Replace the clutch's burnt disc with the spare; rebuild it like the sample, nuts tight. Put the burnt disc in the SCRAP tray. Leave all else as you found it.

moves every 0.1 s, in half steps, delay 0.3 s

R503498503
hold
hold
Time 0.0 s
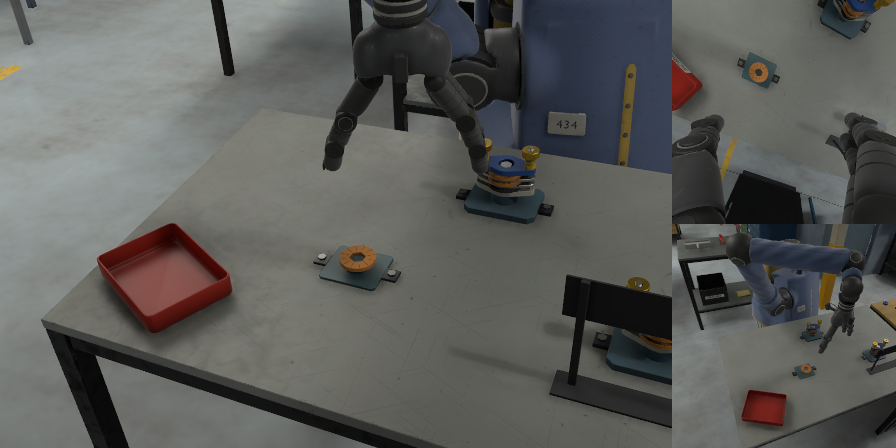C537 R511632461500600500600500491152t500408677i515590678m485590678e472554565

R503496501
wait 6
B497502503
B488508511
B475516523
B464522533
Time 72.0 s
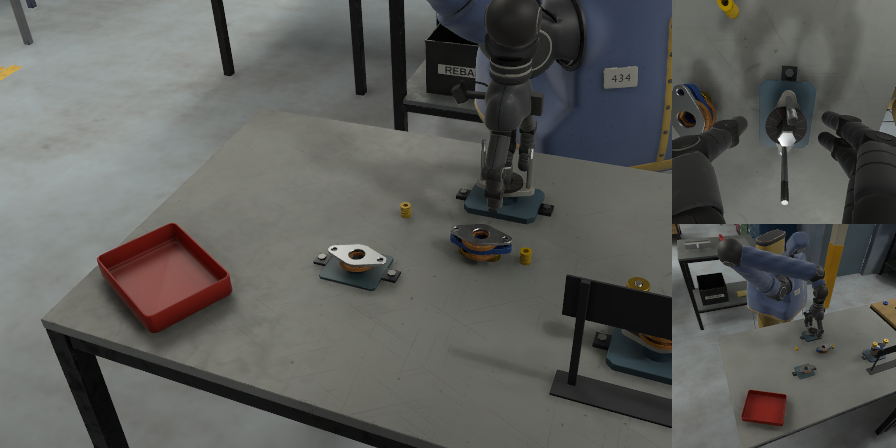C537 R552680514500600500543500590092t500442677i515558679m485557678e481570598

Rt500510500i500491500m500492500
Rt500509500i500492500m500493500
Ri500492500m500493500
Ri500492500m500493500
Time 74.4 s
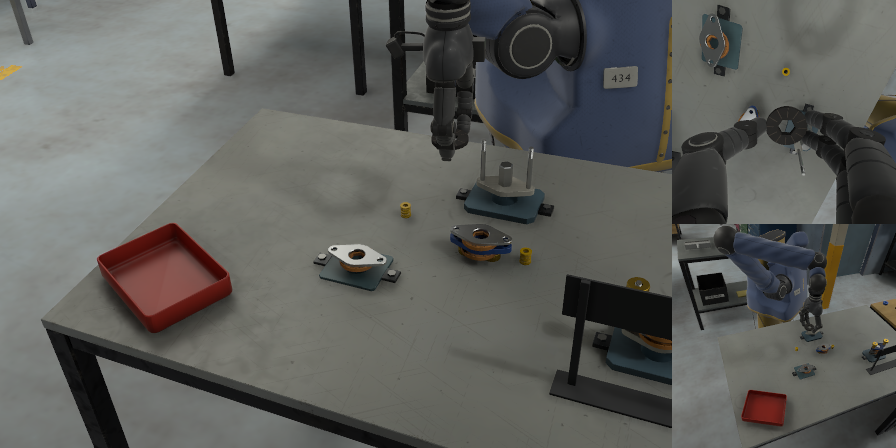C537 R526654507501600501524499597046t500467677i515536679m485535679e487562612

R369500464498472505500
R370500465498472505500
R370498465499472503500
R372500465499472503500
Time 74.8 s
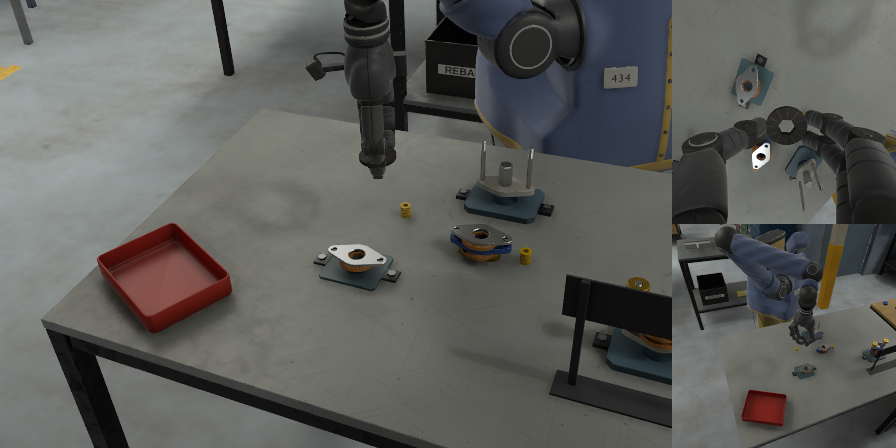C537 R495654497502600500502500600046t500467677i515536679m485535679e488562610

R369500464499472503500
R369500464500472504500
R370500465500474504500
R368500464497474503500
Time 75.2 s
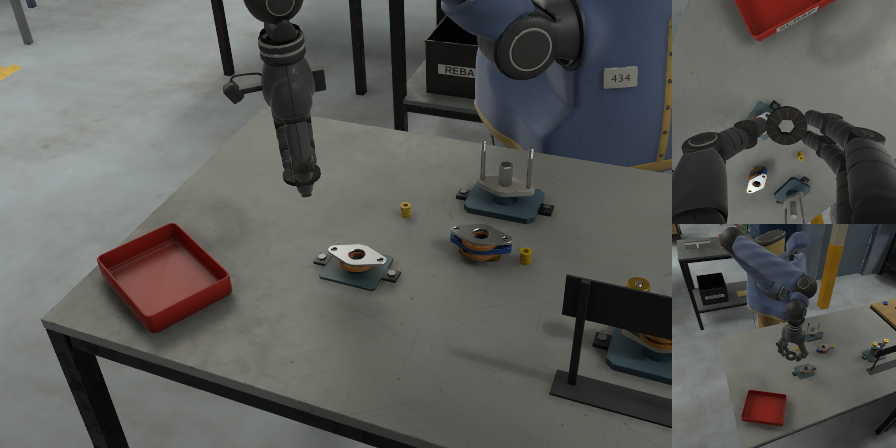C537 R467654490502600500481500598046t500467677i515536679m485535679e491561600

R366500467497474503500
R369502468499474503500
R388526471499474503500
R425568478499474503500
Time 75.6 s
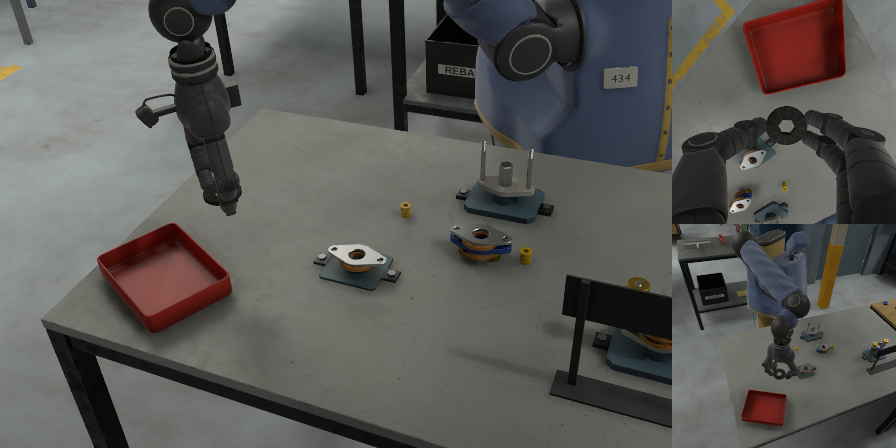C537 R440654482501600500463500593046t500467677i515536679m485535679e494563583

R460592492497476503500
R487586501497478503500
R501560502499484503500
R504526500499492503500
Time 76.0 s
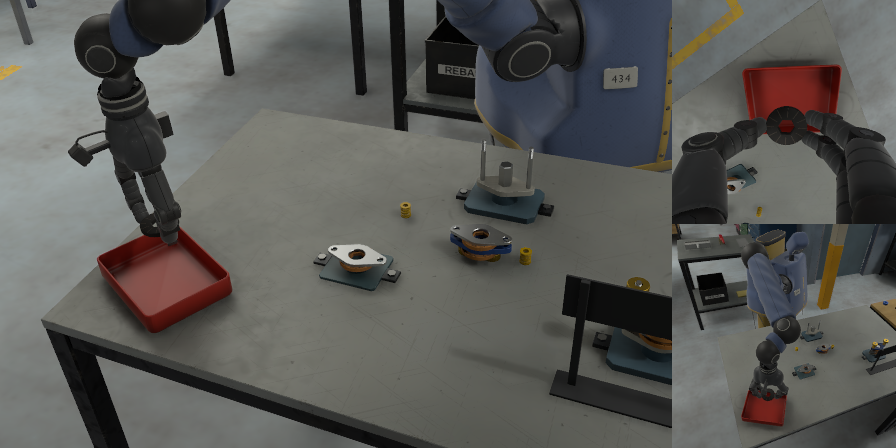C537 R422665476501600501446500584046t500467677i515536679m485535679e491570571

hold
hold
hold
hold
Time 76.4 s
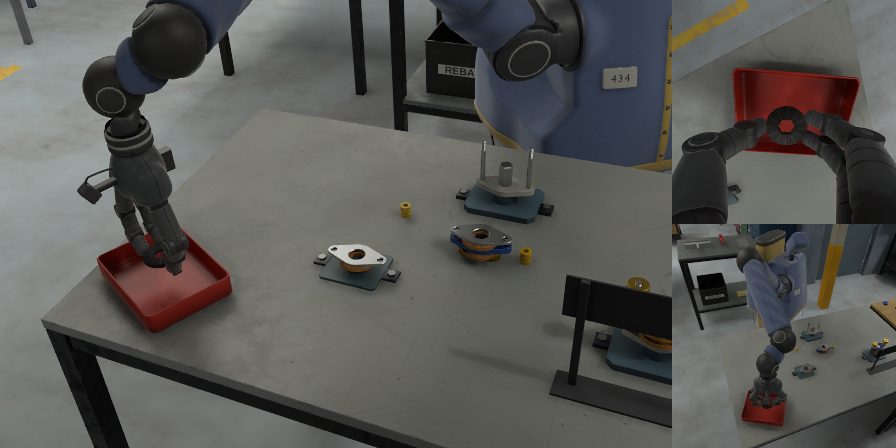C537 R422673476500600500439500580046t500467677i515536679m485535679e487573573

R495518504
R491538506e470534495
R491550506
R497546503
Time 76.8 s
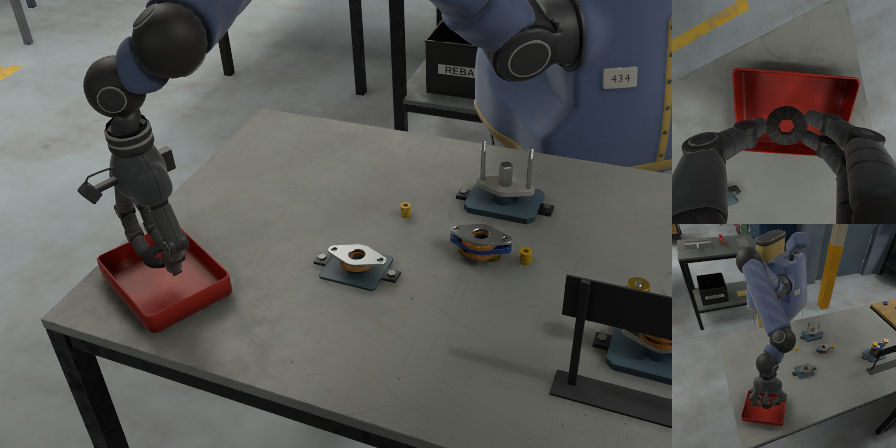C537 R422674476500600500440500580046t500467677i515536679m485535679e487573573

R501536504
R503524503
R503514503t500502500m500495499
Ri500494499m500497500
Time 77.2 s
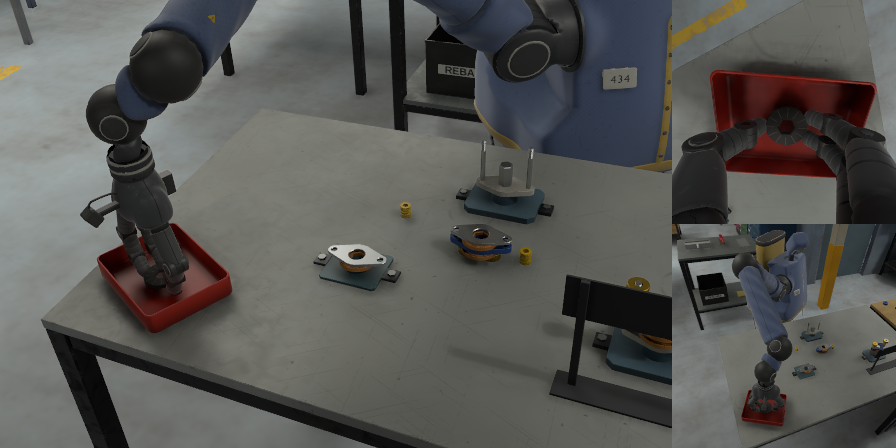C537 R420685477500600500440500580046t500467677i515536679m485535679e482578574

Rt500502500
Rt500502500
Rt500488498i500510498m500510498
R503508503t500486498i500512498m500512498
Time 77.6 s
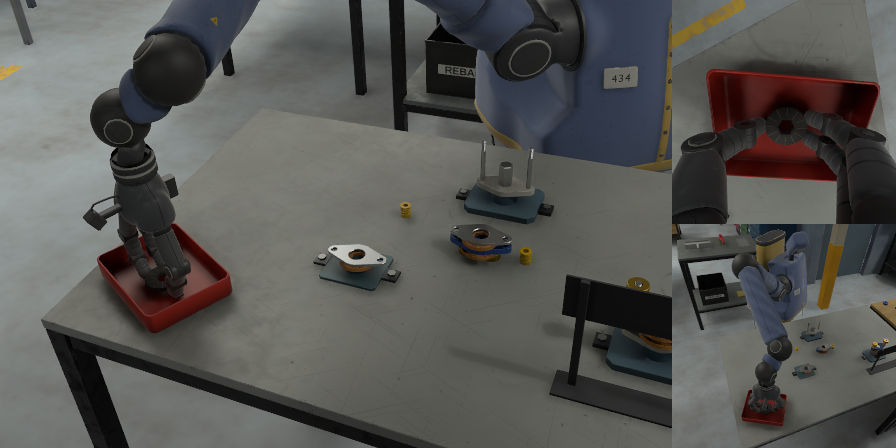C537 R420685477499600500440499580047t500466677i515536678m485535678e481578574

R501502504t500484498i500514498m500515498
R501496504t500487499i500512499m500512499
R501490504i500509500m500509500
R503462503t500502501m500503501
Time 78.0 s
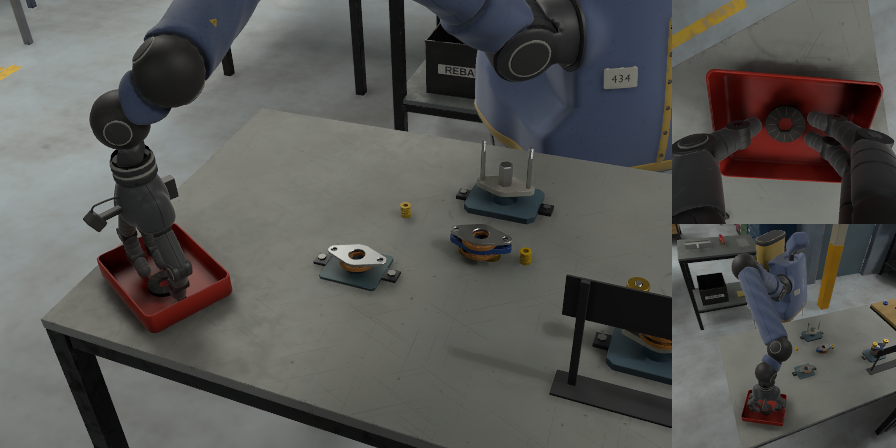C537 R420686477499600500440500580068t500453675i515544676m485544676e481579574

R508436503500502500500t500505501i500497501m500497501
R536436503500514500500t500505501i500494501m500495501
R568458503500528500500m500495501
R602480502500540500500m500497500
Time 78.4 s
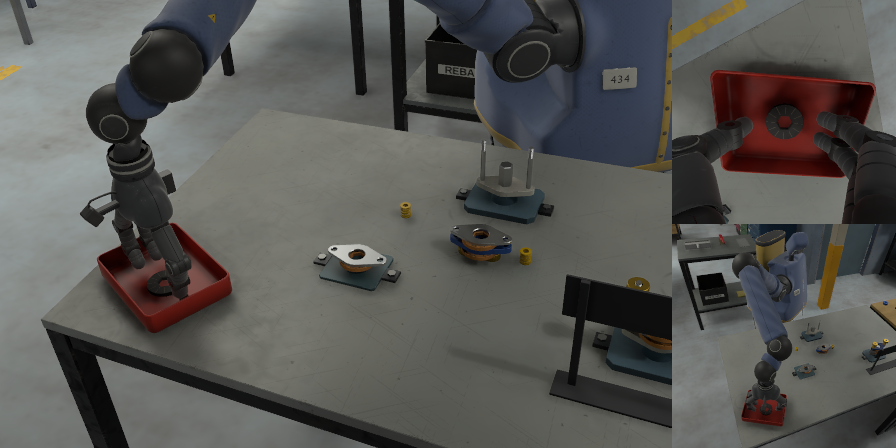C537 R420679477500600500440500580078t500450675i515551676m485550676e484575574

R626490504500548500500t500501500e479502540
R641494504500552500500e474508538
R643496503501554497500
R643496503501556497500
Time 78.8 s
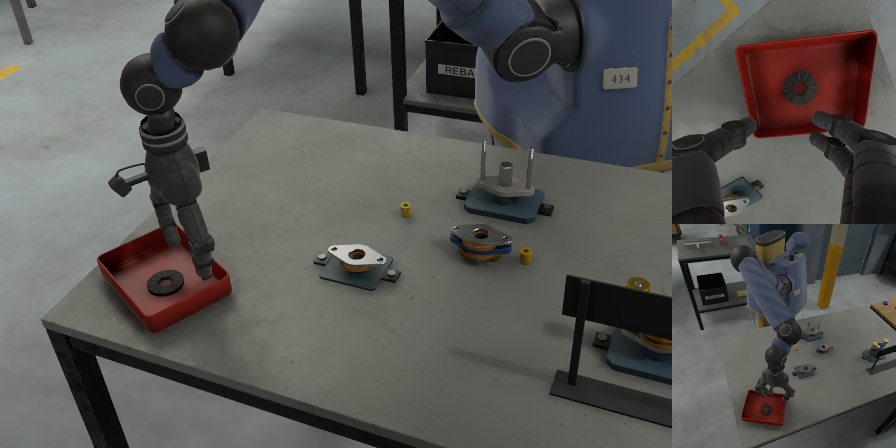C537 R440674477499600500464500593071t500453675i515546677m485546677e484572583

R641496504501556497500
R638496506501554497500
R626500504501552497500
R596514503499550498500e489516487
